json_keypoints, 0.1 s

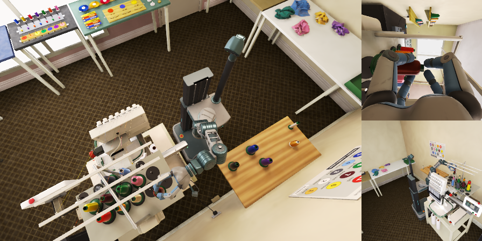R 439 -558 487, 10 -99 -9, -67 -13 73, 37, tips 0 -37 157, 20 0 152, 0 20 151, -38 0 157. Base. Camera 480 -475 1338, -33 18 -93, 45 89 1
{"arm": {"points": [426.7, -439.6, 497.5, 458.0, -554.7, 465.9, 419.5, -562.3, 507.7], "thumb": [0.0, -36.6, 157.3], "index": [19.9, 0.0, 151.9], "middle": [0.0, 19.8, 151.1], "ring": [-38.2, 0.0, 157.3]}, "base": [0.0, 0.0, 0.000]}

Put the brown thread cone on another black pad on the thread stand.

{"arm": {"points": [410.8, -467.3, 495.3, 427.6, -585.6, 471.5, 398.9, -588.4, 502.2], "thumb": [0.0, -25.1, 153.3], "index": [19.8, 0.0, 151.9], "middle": [0.0, 19.8, 151.0], "ring": [-18.3, 3.0, 150.3]}}
